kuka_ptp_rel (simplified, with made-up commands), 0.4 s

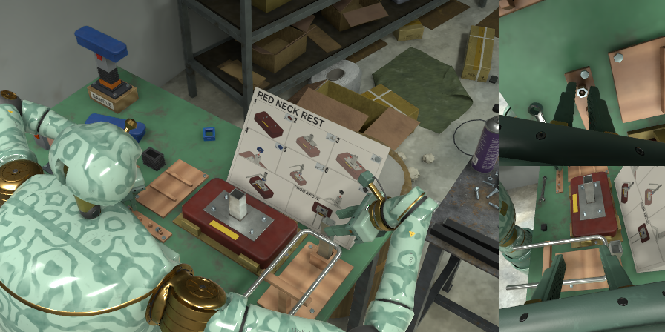R joints 66 63 -41 90 -97 115 -104, 470 -295 261, -7 74 -67, 100 9 -1, 47. L joints 95 66 -118 129 -134 80 105, 341 285 24, 0 0 -100, 87 -50 0, 17. Torso joints 323. Base. Camera -290 -664 1298, 54 44 -72, 61 -79 -2

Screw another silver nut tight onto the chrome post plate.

R: PTP_REL {A1 -0.04, A2 0.05, A3 0.04, A4 0.07, A5 0.04, A6 -0.02, A7 0.02}
L: PTP_REL {A1 0.89, A2 0.46, A3 0.56, A4 0.91, A5 0.50, A6 1.34, A7 0.47}
L: GRIP(0.0)
